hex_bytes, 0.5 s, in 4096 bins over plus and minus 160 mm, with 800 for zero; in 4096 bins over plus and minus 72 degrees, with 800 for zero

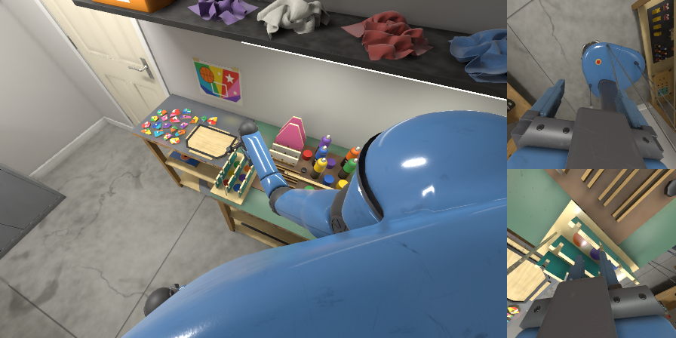R -22 763 524, 0 100 0, 51 0 -86, 29. L -261 856 -47, 0 100 0, 86 0 51, 94. Base. Head -28 58. Camera 1741, 0 85 53, 100 0 0

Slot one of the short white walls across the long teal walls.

B208AA7F48017FCA4BB0D800800800800800800000800800800800800
